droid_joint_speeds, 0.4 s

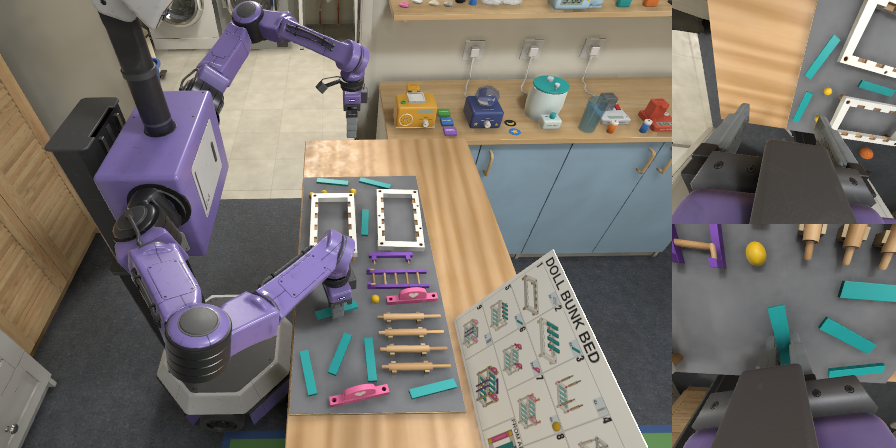R joints 106 62 61 121 -66 -88 66, 428 -240 44, 1 -1 -100, 29 -96 2, 19. L joints 140 60 43 106 -38 -100 65, 481 319 190, 0 0 -100, 0 -100 0, 94. Torso joints 703. Base. Camera 434 -801 926, 0 69 -72, 100 -1 -1

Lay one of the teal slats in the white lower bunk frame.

[0.10, -0.75, 0.11, -0.09, 0.23, -0.12, 0.91, 1.00, 0.00, 0.00, 0.00, 0.00, 0.00, 0.00, 0.00, 0.00, 0.000, 0.000, 0.000, 0.000]
